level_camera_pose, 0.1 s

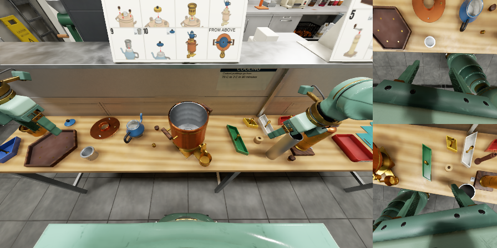R 348 375 261, -11 96 26, 93 1 37, 80. L -448 318 231, 0 100 0, 98 -1 -20, 74. Base. Head 0 52. Camera 602, 0 78 62, 100 0 0
R587594315489596526593501537080 L388579308500600500598499480074 B500500500 E500500

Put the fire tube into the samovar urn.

R600593315493597524595500530079 L388579308500600500598500480074
